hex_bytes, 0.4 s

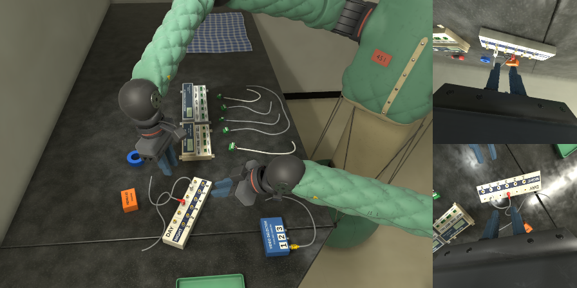R -115 591 496, 22 97 -8, -34 0 -94, 24. L 11 652 469, -72 64 26, -34 0 -94, 19. Camera 765, 1 71 70, 100 -1 0

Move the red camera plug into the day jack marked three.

8147F17FB800800801C937FF7FE801801800801D2C
